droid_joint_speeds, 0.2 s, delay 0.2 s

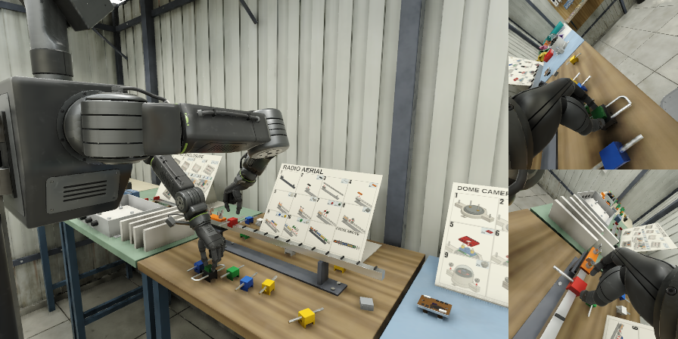R joints 89 12 -113 64 -48 43 121, 562 44 142, 1 0 -100, 0 100 0, 20, tips 13 17 104, 13 62 106, 5 36 62, -8 34 55, -18 33 50. L joints 82 19 -123 103 66 -21 7, 375 -51 40, 0 0 -100, -2 100 0, 9, tips 12 -22 104, 13 -51 105, 6 -36 56, -8 -33 51, -18 -34 46. Torso joints 831. Base. Camera -132 -663 454, 74 65 -17, 66 -75 -1

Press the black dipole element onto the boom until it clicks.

[0.09, 0.16, -0.08, 0.28, -0.04, -0.13, 0.16, 0.76, 0.000, 0.000, 0.000, 0.000, 0.000, 0.000, 0.000, 0.000, 0.000, 0.000, 0.000, 0.000, 0.000, 0.000, 0.000, 0.00, 0.00, 0.00, 0.00, 0.00, 0.00, 0.00, 1.00, 0.000, 0.000, 0.000, 0.000, 0.000, 0.000, 0.000, -0.005, -0.005, 0.000, -0.005, -0.006, -0.001, -0.005, -0.005, 0.000, 0.000, 0.000, 0.00]
